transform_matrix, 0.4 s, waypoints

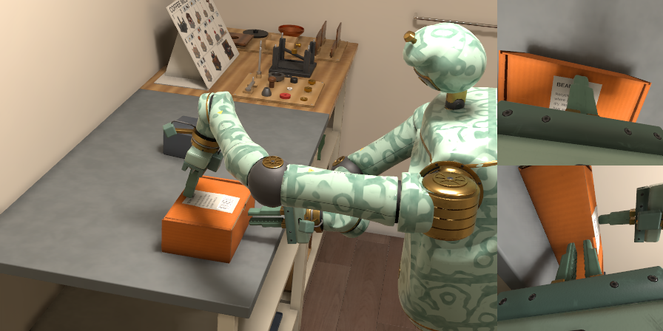R 486 19 919, 98 3 -17, 17 1 98, 12. L 639 19 956, 27 1 -96, 3 -100 0, 0. Base. Camera 131 1560 1781, 21 -88 -42, -96 -26 5
right matrix: -0.035 0.173 0.984 0.486 0.999 0.015 0.033 0.019 -0.009 0.985 -0.173 0.919; gripper: 0.012
left matrix: 0.962 0.028 0.271 0.639 0.027 -1.000 0.008 0.019 0.271 -0.001 -0.962 0.956; gripper: 0.000
base: 0.000 0.000 0.000

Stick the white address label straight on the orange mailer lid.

right matrix: -0.037 0.175 0.984 0.496 0.999 0.015 0.035 0.020 -0.009 0.984 -0.176 0.918
left matrix: 0.964 0.027 0.265 0.599 0.025 -1.000 0.008 0.018 0.265 -0.001 -0.964 0.951
